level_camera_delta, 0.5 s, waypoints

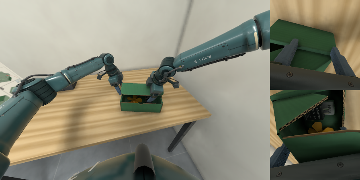R 83 343 395, -21 91 37, -5 37 -93, 102. L -91 381 462, 28 96 -1, 2 0 100, 70. Base. Head 4 40. Camera 474, 0 64 77, 100 0 0

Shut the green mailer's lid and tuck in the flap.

R501493517514500499498 L501521500500500502501 B500500500
